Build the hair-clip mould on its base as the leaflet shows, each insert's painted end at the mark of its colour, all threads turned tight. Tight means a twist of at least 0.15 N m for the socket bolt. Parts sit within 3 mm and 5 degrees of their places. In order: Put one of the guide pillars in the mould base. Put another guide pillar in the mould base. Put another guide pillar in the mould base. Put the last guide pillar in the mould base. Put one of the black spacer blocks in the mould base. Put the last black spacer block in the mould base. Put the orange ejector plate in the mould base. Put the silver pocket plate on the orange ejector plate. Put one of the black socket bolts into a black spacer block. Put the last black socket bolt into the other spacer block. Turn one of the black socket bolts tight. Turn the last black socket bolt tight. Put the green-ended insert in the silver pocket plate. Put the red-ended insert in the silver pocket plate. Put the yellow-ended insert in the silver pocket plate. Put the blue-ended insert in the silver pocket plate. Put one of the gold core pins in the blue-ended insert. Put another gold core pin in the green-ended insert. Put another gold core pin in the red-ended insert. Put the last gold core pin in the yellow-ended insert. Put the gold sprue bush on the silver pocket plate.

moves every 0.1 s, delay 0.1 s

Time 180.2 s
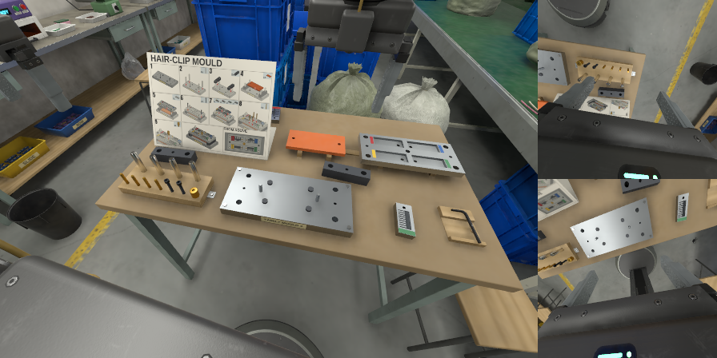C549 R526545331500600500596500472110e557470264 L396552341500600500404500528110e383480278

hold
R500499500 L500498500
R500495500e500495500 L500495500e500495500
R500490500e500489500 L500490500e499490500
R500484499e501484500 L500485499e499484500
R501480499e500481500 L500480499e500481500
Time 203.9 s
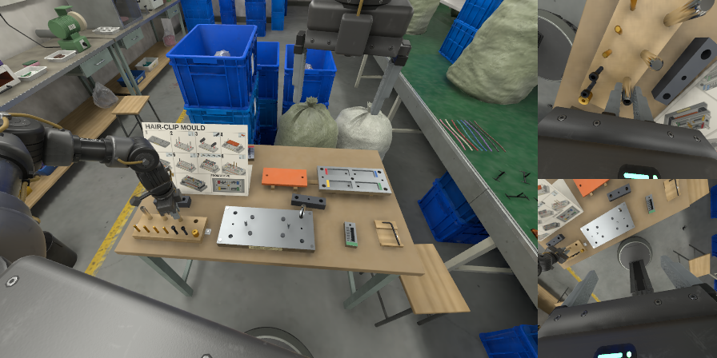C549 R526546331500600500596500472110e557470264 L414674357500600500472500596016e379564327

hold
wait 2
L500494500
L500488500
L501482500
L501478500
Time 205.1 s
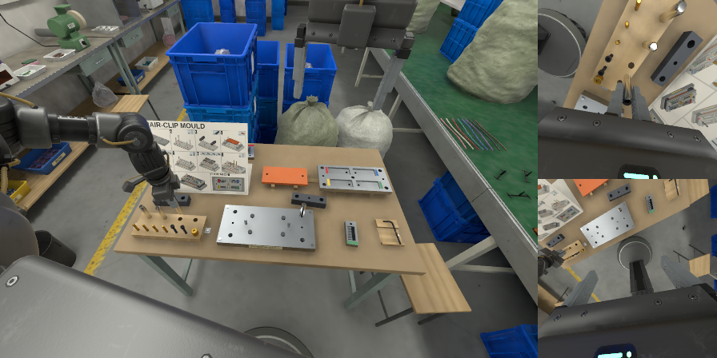C549 R526544331500600500596500472110e557469264 L424653356500600501472499596015e380553328

L556496490
L557499490
L556499489e544502525
L556499488e548500524
L557499489500500499500e549501521
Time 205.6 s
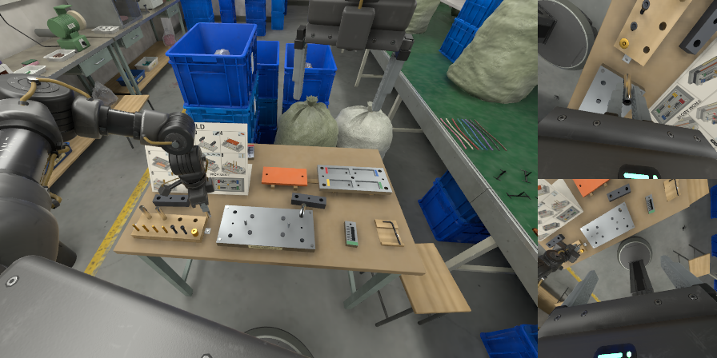C549 R526545331500600500596500472110e557469264 L453653350500600500472500596015e401554341

L556499489e551504518
L557498490e551503515
L555499489e553504512
L555499489e555502509
L555499489
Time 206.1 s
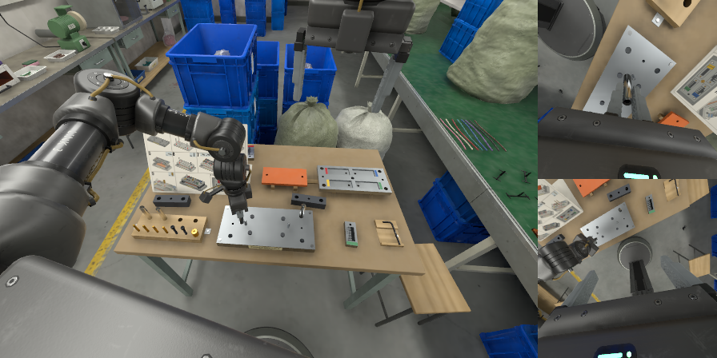C549 R526546331500600500596500472110e557469264 L482653345500600500472500596015e428556349

L556498490
L556498489
L556499489
L556499489
L556500489e555502489
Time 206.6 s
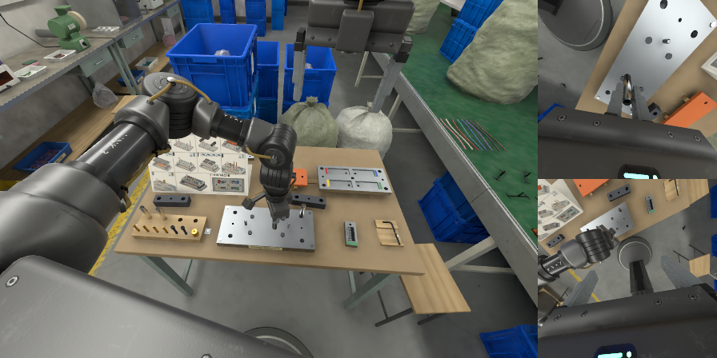C549 R526545331500600500596500472110e557469264 L511653340500600500472500596015e456558348

L552507490e551506486
L545516491e544514485
L529525495e531520487
L512528498e514519492
L501518501
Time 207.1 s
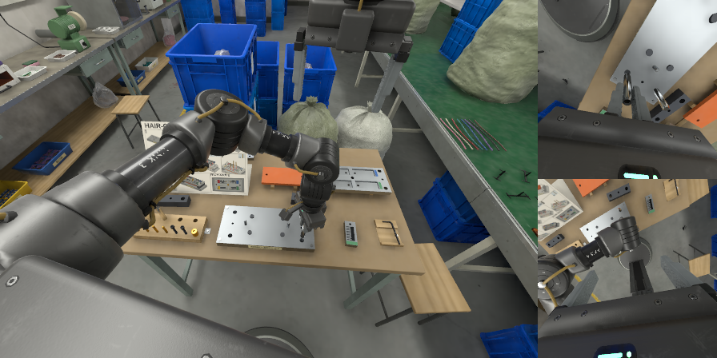C549 R526546331500600500596500472110e557469264 L529662337500600500472500596015e475565342

L498507500
hold
hold
hold
hold
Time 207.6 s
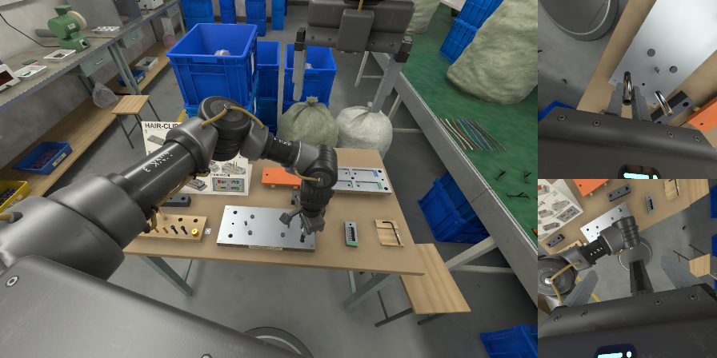C549 R526545331500600500596500472110e557469264 L530663337500600500472500596015e476566342

L500500500
L500501500
L500502500
L500504500
L500505500
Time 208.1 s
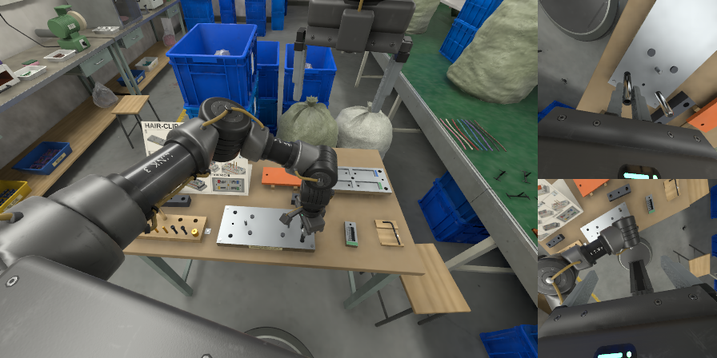C549 R526545331500600500596500472110e557469264 L530665337500600500472500596015e476567341

L500505500
L500505500
L500505500
L500505500
L501505500
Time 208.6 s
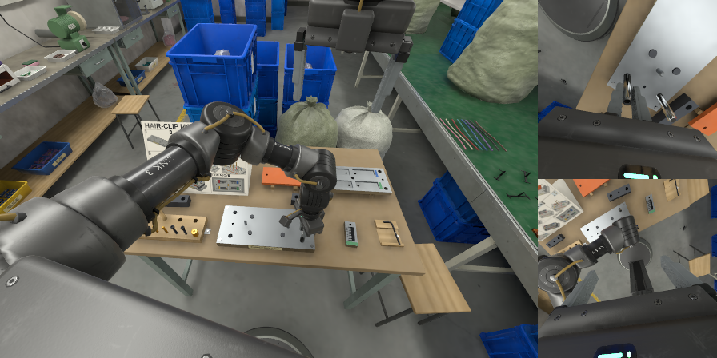C549 R526545331500600500596500472110e557469264 L530668337500600500472500596015e476569341

L501506499
L500506500
L500505500
L500505500
L500505500
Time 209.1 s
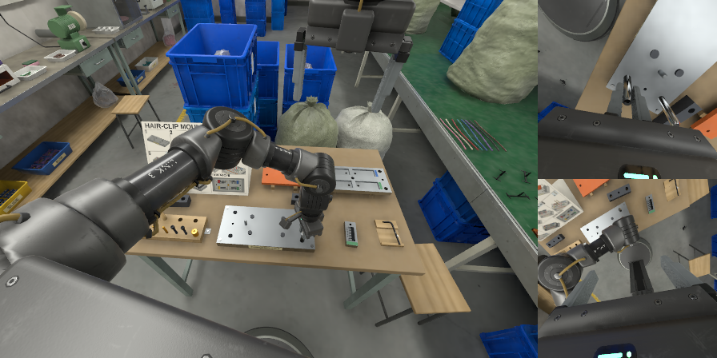C549 R526545331500600500596500472110e557469264 L530671337500600500472500596015e477572340

L501504499
hold
hold
L500499500
hold
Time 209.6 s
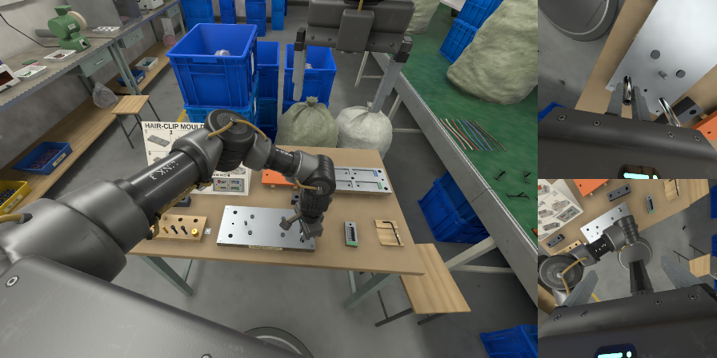C549 R526545331500600500596500472110e557469264 L530672337500600500472500596015e477572340

hold
hold
L500500500500500500521
hold
hold
hold
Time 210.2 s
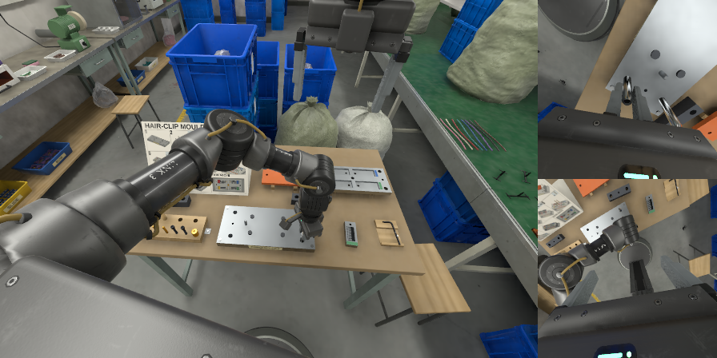C549 R526545331500600500596500472110e557469264 L530671337500600500472500596032e477572340

L500498500
L500485499
L500469499
L496457501
L490455502
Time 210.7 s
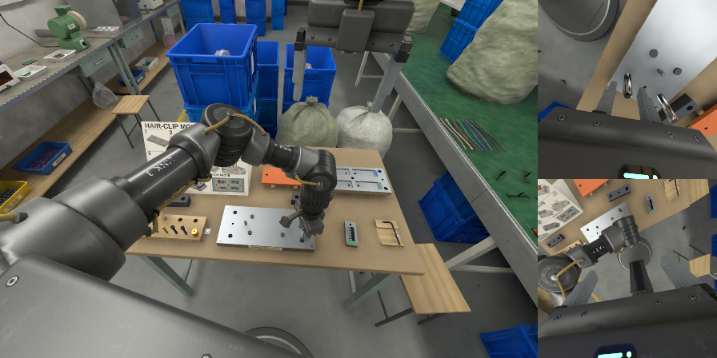C549 R526545331500600500596500472110e557469264 L530663336500600500472500596036e475565342

L475467505e473474512
Re500500500 L460484508e462484514
L450497511
L447503510
L449503511
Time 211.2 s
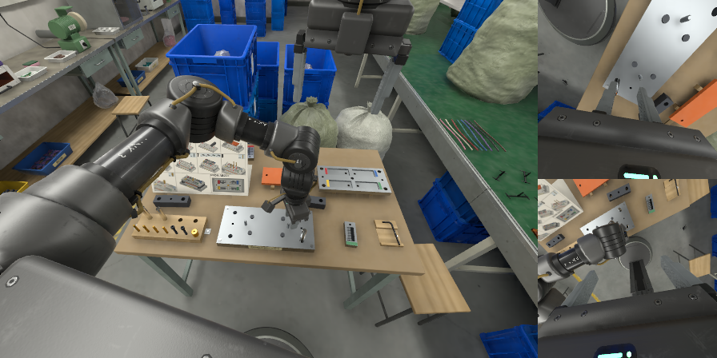C549 R526545331500600500596500472110e557469264 L512652340500600500472500596036e455558348

L449505510
L449505510e451499502
Re500500500 L450504510e452497500
L450504510e452498497
L449505510e452499495
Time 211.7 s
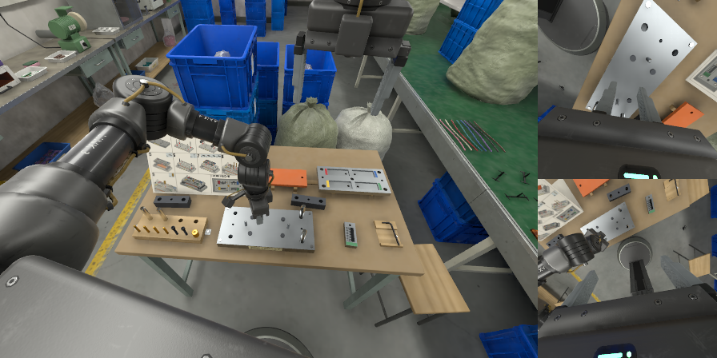C549 R526546331500600500596500472110e557470264 L486655345500600500472500596036e429559349

L454503510
L460504507
L476501504
hold
L501500500
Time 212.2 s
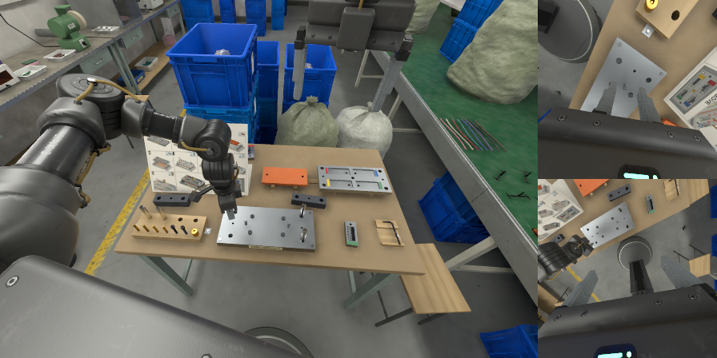C549 R526545331500600500596500472110e558469264 L467656349500600500472500596036e414557346

hold
hold
hold
B502500504
B509500515
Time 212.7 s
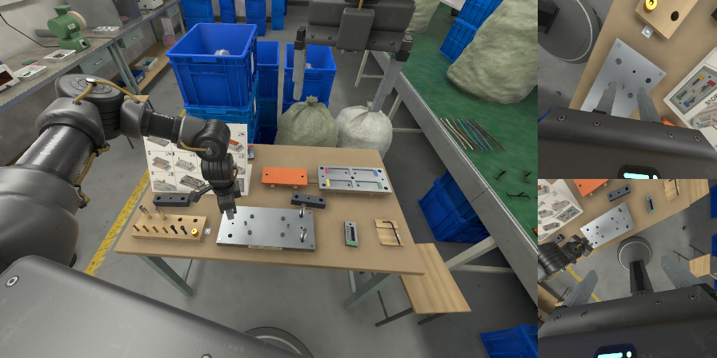C549 R526545331500600500596500472110e557469264 L467656349500600500472500596036e414557346

B520501532
R500501503 L500501502 B530501550
B537502565
R497502506 L497503504 B542503574
L497501501 B545504579
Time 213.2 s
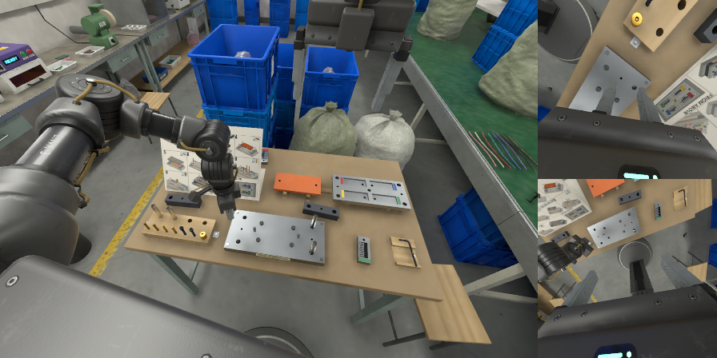C549 R526545330500600500596500472110e556469268 L467655349500600500472500596036e410557346

B544504575
B541503569
B535503559
B527502546
L501499499 B518502529
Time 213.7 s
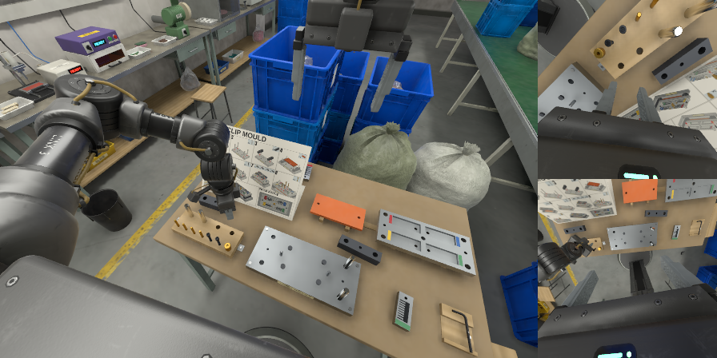C550 R526545330500600500596500472110e556469265 L467656348500600500472500596036e412557345

L501499498
R502498495 L502498497
R503498495
hold
hold
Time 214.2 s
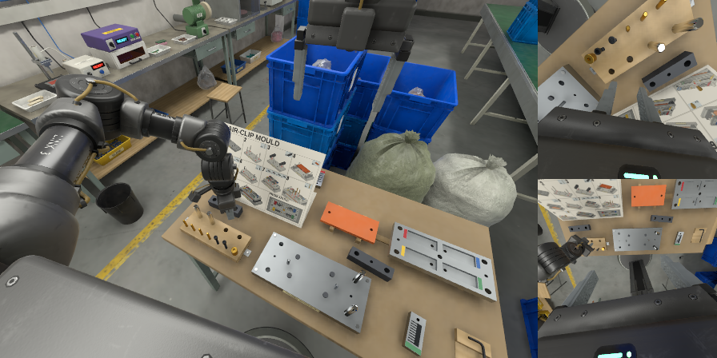C549 R526545331500600500596500472110e557469265 L467655349500600500472500596036e414557347

hold
hold
hold
hold
hold
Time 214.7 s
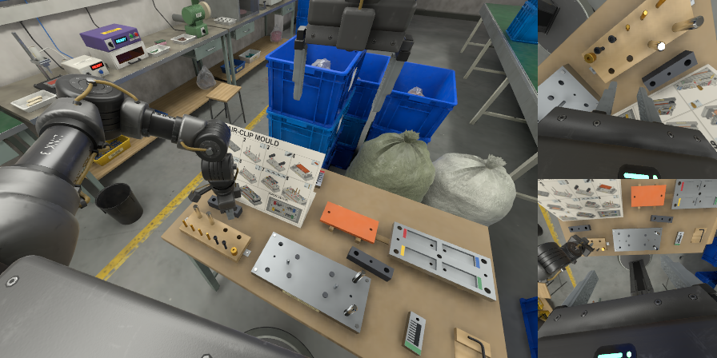C549 R526545330500600500596500472110e557469264 L467656349500600500472500596036e414557346

L498499500 B500500500
L483498505
L466495509
L453495510
L451499510
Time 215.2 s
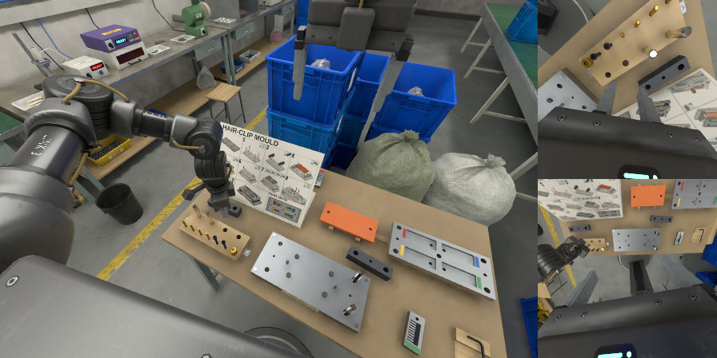C549 R526545330500600500596500472110e557469264 L458654351500600500472500596036e403556342

L465511507
L484521504e493509496
L497518502
L501508501
hold
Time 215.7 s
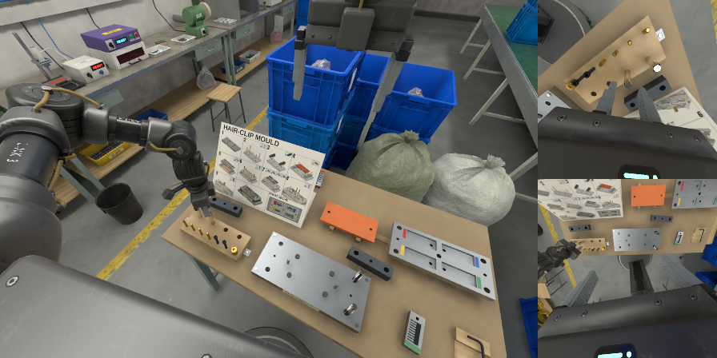C549 R526545330500600500596500472110e557469264 L446660353500600500472500596036e397559339

hold
hold
hold
L500513500
L500526500
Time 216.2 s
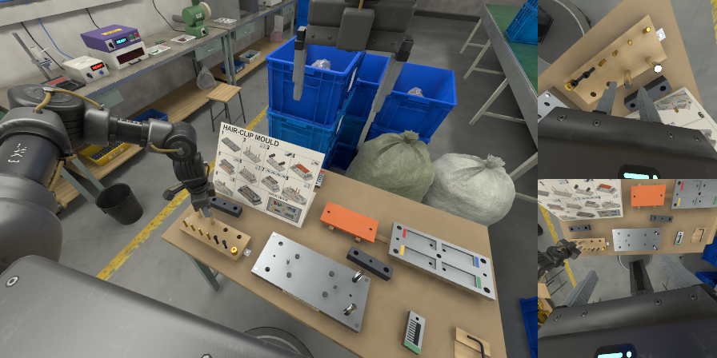C549 R526545330500600500596500472110e557469264 L446661354500600500472500596036e397560339

L500530499
L500525500
L500515500
hold
hold
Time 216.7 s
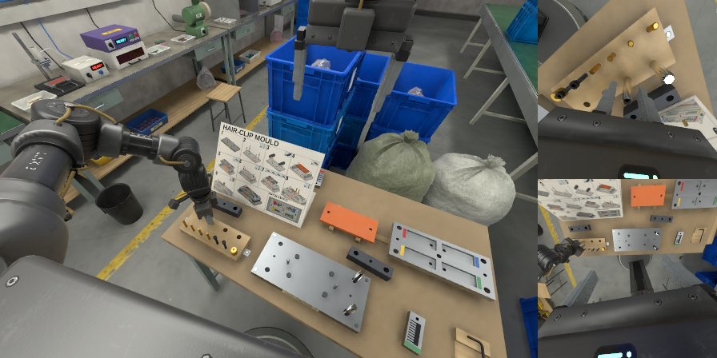C549 R526545330500600500596500472110e557469264 L446673353500600500472500596036e399567339

hold
hold
L500500500500500500464
hold
hold
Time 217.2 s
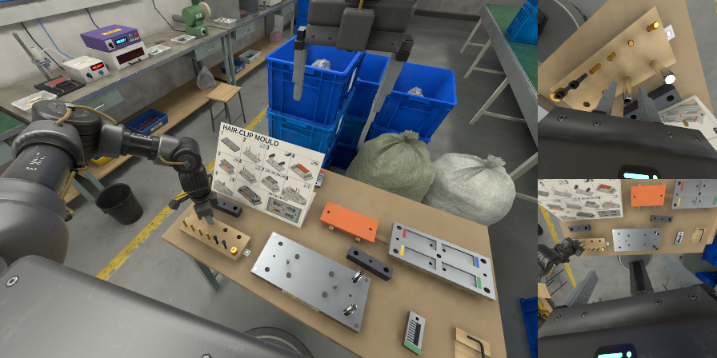C549 R526545330500600500596500472110e557469264 L446672353500600500472500596025e399567339

hold
hold
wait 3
L500494499
L500488499
L500482500
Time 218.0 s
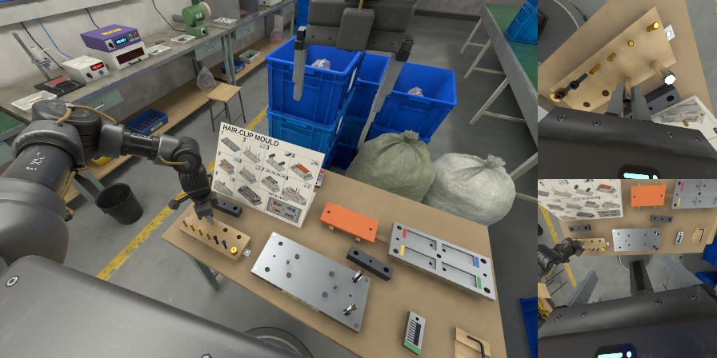C549 R526545330500600500596500472110e557469264 L446671353500600500472500596015e398565339

L500478500
L502469499e497478501
L507463498
L523467493
L539477488
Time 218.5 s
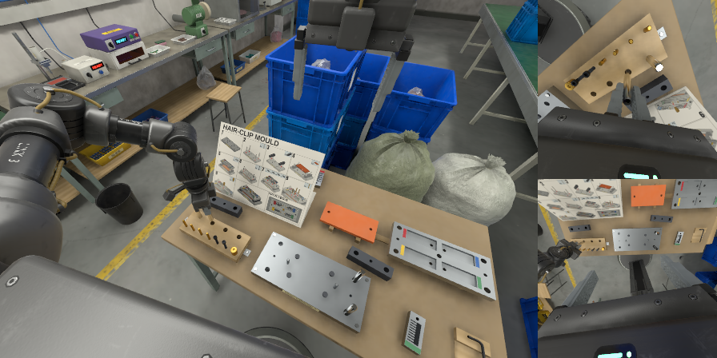C549 R526545330500600500596500472110e557469264 L448656353500600500472500596015e399556340

L550488484
L553496483
L554499482e553501515
L553499483
L553498483
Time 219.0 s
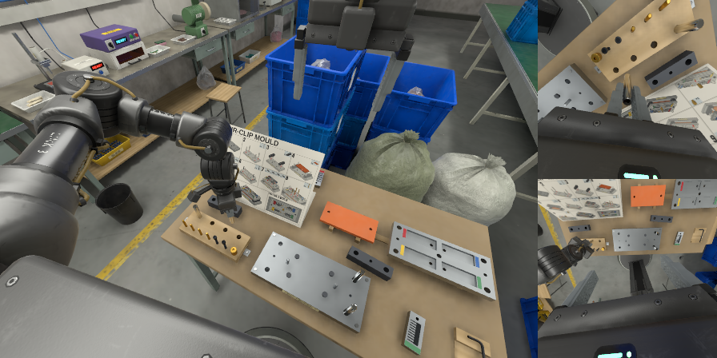C549 R526545330500600500596500472110e557469264 L473652345500600500472500596015e423556348

L553499482
L553498483
L552500483
L549508484e551508496
L542518486e547514493
